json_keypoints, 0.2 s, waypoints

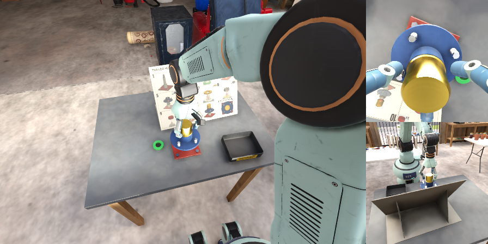R 435 95 144, 0 0 -100, 15 99 0, 67, tips 0 -42 147, 36 21 146, -36 21 146. Base. Camera 50 193 650, 62 -15 -77, -23 -97 0
{"arm": {"points": [434.4, 95.6, 264.2, 428.2, 52.1, 144.3, 441.1, 138.6, 144.2], "thumb": [0.0, -41.9, 146.5], "index": [36.1, 20.8, 146.4], "middle": [-36.2, 20.7, 146.4]}, "base": [0.0, 0.0, 0.000]}

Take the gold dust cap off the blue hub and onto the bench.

{"arm": {"points": [434.1, 95.6, 264.5, 428.6, 56.2, 144.6, 440.3, 134.6, 144.5], "thumb": [0.0, -36.9, 146.5], "index": [32.1, 18.8, 146.4], "middle": [-32.2, 18.7, 146.4]}, "base": [-0.1, -0.1, 0.000]}
